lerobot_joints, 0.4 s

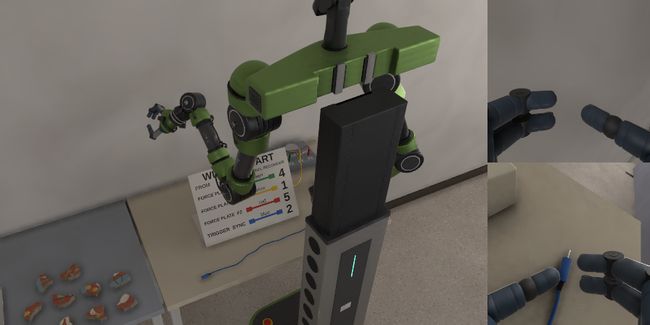R joints -66 -31 99 -37 -81 -146, 179 -233 32, -9 -73 -67, -85 -29 43, 16, tips 0 -17 128, 12 16 130, -12 17 130. L joints 5 12 120 -42 -101 -27, 622 388 432, 83 43 -35, -55 55 -63, 22, tips 0 20 129, 12 -19 131, -12 -19 130. Torso joints 755. Base. Camera -890 757 1487, 68 -35 -65, -48 -88 -3
{"right_j1.pos": -66.4, "right_j2.pos": -30.8, "right_j3.pos": 98.8, "right_j4.pos": -36.7, "right_j5.pos": -80.9, "right_j6.pos": -145.9, "right_grip.pos": 13, "right_thumb_x.pos": 0.0, "right_thumb_y.pos": -16.8, "right_thumb_z.pos": 128.1, "right_index_x.pos": 11.5, "right_index_y.pos": 16.2, "right_index_z.pos": 129.7, "right_middle_x.pos": -11.5, "right_middle_y.pos": 16.8, "right_middle_z.pos": 129.6, "left_j1.pos": 4.8, "left_j2.pos": 11.6, "left_j3.pos": 119.8, "left_j4.pos": -41.7, "left_j5.pos": -101.0, "left_j6.pos": -26.8, "left_grip.pos": 18, "left_thumb_x.pos": 0.0, "left_thumb_y.pos": 20.2, "left_thumb_z.pos": 129.4, "left_index_x.pos": 11.5, "left_index_y.pos": -19.5, "left_index_z.pos": 130.6, "left_middle_x.pos": -11.5, "left_middle_y.pos": -19.4, "left_middle_z.pos": 130.3, "t1.pos": 755.4, "forward.pos": 0.0, "left.pos": 0.0, "turn_left.pos": 0.0}

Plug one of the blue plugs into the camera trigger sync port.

{"right_j1.pos": -65.5, "right_j2.pos": -29.8, "right_j3.pos": 94.9, "right_j4.pos": -37.1, "right_j5.pos": -77.5, "right_j6.pos": -144.6, "right_grip.pos": 2, "right_thumb_x.pos": 0.0, "right_thumb_y.pos": -6.9, "right_thumb_z.pos": 124.3, "right_index_x.pos": 11.5, "right_index_y.pos": 8.2, "right_index_z.pos": 127.8, "right_middle_x.pos": -11.5, "right_middle_y.pos": 8.7, "right_middle_z.pos": 127.7, "left_j1.pos": 4.8, "left_j2.pos": 11.6, "left_j3.pos": 119.8, "left_j4.pos": -41.7, "left_j5.pos": -101.0, "left_j6.pos": -26.8, "left_grip.pos": 18, "left_thumb_x.pos": 0.0, "left_thumb_y.pos": 21.0, "left_thumb_z.pos": 129.6, "left_index_x.pos": 11.5, "left_index_y.pos": -19.5, "left_index_z.pos": 130.7, "left_middle_x.pos": -11.5, "left_middle_y.pos": -20.1, "left_middle_z.pos": 130.2, "t1.pos": 755.4, "forward.pos": 0.1, "left.pos": 0.0, "turn_left.pos": 0.0}
